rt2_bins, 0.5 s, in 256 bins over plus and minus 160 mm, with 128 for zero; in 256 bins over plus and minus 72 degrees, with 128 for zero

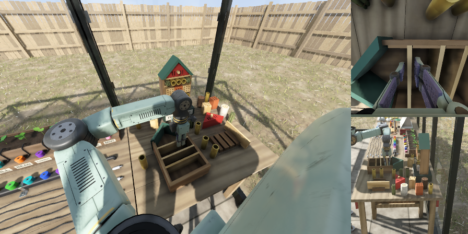R 523 -296 68, 0 0 -100, -98 18 0, 22. Base. Camera 224 -50 562, 61 -45 -65, -59 -80 0

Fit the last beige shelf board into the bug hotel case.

0 117 93 180 128 128 145 208 128 128 128
